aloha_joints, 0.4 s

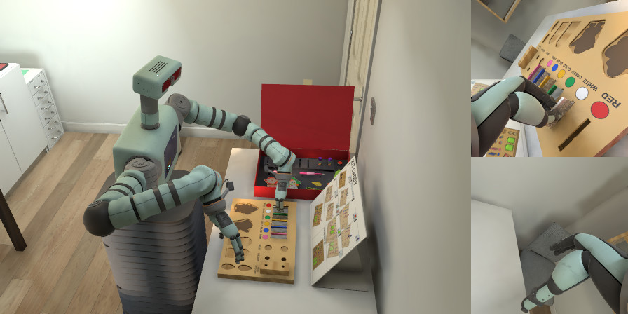R joints 97 115 -72 120 -137 109 -138, 400 -473 349, 0 0 -100, 64 -77 0, 81, tips 13 -10 103, 18 89 104, 3 90 105. L joints 63 33 -56 78 108 -70 -30, 516 23 46, 5 -2 -100, 3 100 -2, 0, tips 13 -33 105, 18 -46 105, 4 -45 106. Torso joints 246. Base. Camera 562 -1288 1266, -13 80 -59, 99 14 -4
[1.095, 0.584, -0.982, 1.368, 1.893, -1.221, -0.519, 0.00, 0.013, -0.033, 0.105, 0.018, -0.046, 0.105, 0.004, -0.045, 0.106, 1.695, 2.005, -1.260, 2.101, -2.383, 1.907, -2.411, 1.00, 0.013, -0.010, 0.103, 0.018, 0.089, 0.104, 0.003, 0.090, 0.105, 0.246, 0.000, 0.000, 0.000]

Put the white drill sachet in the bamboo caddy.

[1.097, 0.588, -0.982, 1.377, 1.892, -1.221, -0.510, 0.02, 0.013, -0.032, 0.105, 0.018, -0.047, 0.105, 0.004, -0.046, 0.106, 1.695, 2.005, -1.260, 2.101, -2.383, 1.907, -2.411, 1.00, 0.013, -0.010, 0.103, 0.018, 0.089, 0.104, 0.003, 0.090, 0.105, 0.246, 0.000, 0.000, 0.000]
